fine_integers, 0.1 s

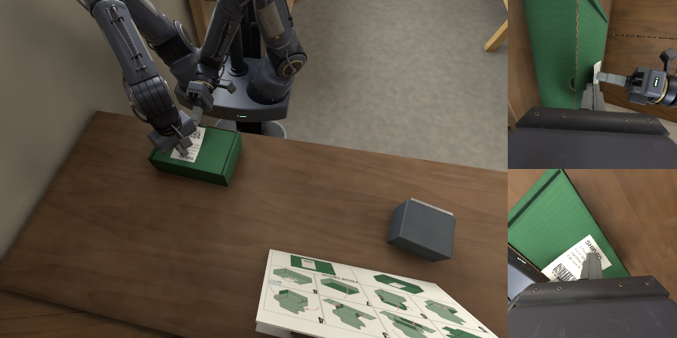R 455 -39 933, 0 0 -100, 84 -54 0, 0. L 369 -34 938, 94 -3 -34, 34 -1 94, 0. Base. Camera 776 260 1548, -44 -12 -89, -20 98 -4
45501,-3878,93308,-27600,-15003,-38,0,36879,-3450,93807,14766,14321,9987,12,0,0,0

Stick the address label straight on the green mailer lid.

45495,-3967,92750,-27592,-15000,-36,0,36819,-3455,93957,14777,14328,9974,6,3,2,1
